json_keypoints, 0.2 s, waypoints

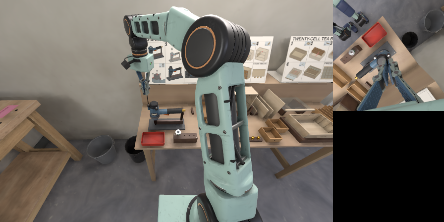R 522 253 1112, -1 -1 -100, 37 93 -1, 3. Base. Camera 2 136 1472, 72 1 -70, 2 -100 0
{"arm": {"points": [522.4, 254.2, 1231.9, 517.4, 242.5, 1112.0, 525.8, 263.6, 1111.8]}, "base": [0.0, 0.0, 0.000]}

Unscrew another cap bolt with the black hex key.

{"arm": {"points": [523.4, 255.7, 1231.9, 514.8, 248.8, 1112.0, 530.4, 261.3, 1111.9]}, "base": [0.0, 0.1, 0.000]}
